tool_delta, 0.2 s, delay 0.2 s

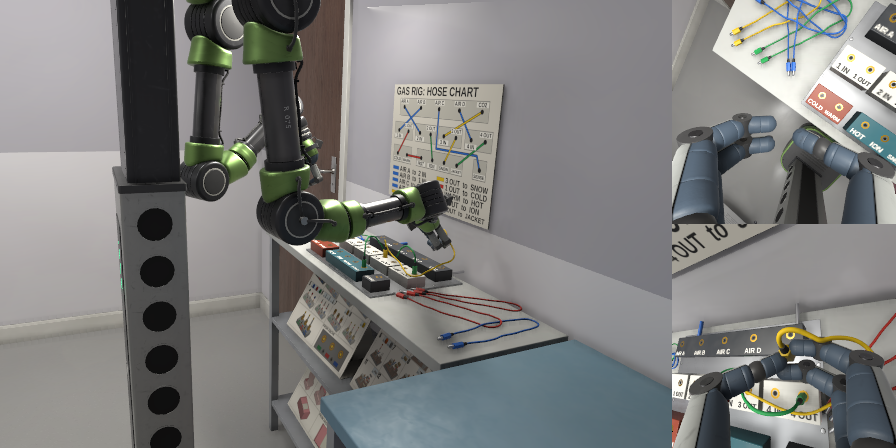R 272 370 1311, 41 75 51, 47 31 -83, 0, tips 0 -6 127, 12 13 132, -12 -1 127. L -91 274 1562, -4 94 34, 79 24 -56, 16, tips 0 17 129, 12 -16 131, -12 -16 130. Base. Camera 1334, 1 24 97, 100 -3 0

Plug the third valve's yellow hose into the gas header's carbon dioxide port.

R482505527498508485500t500515488i500481489m500494496 L500500500500500500499t500500500i500499500m500500500 B500500500
